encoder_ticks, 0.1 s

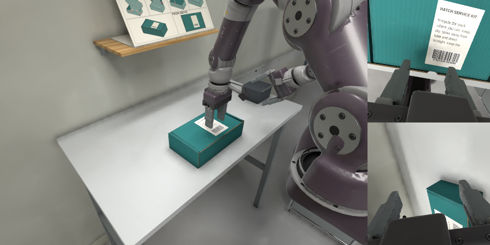R joints 11 3 65 117 -10 -55 88, 411 -223 1076, 77 1 -64, -64 -1 -77, 90. L joints -25 45 8 101 -1 25 27, 441 15 1036, 3 0 -100, 2 -100 0, 55. Torso joints 882. Base. Camera 56 512 1466, 61 -55 -58, -68 -74 -2
2170,2079,2785,3378,1930,1427,3055,90,1767,2558,2134,3198,2035,2330,2354,55,882,0,0,2048

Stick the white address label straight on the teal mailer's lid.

2169,2080,2785,3377,1930,1429,3055,90,1840,2499,2153,3262,2012,2291,2302,67,882,0,0,2048
